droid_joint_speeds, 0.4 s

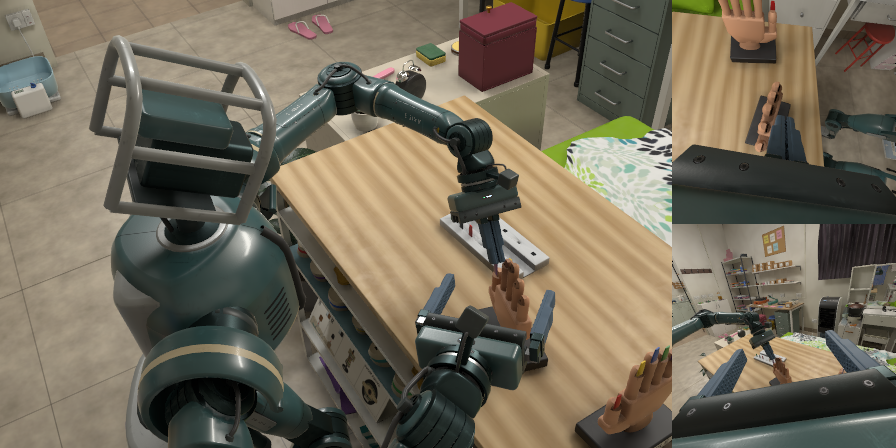R joints 50 85 -23 125 -40 34 -41, 411 -196 1241, 50 86 -7, 86 -49 13, 110. L joints 96 49 -92 101 -68 59 -31, 496 106 998, 13 -58 -81, -98 -21 -1, 1. Torso joints 363. Base. Camera 242 -760 1878, -1 75 -66, 99 -7 -10

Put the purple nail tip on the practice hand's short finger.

[0.01, -0.01, 0.00, 0.00, -0.02, 0.01, 0.02, 0.00, 0.06, -0.37, 0.02, -0.06, -0.02, -0.03, 0.16, 1.00, -0.001, 0.000, 0.000, 0.000]
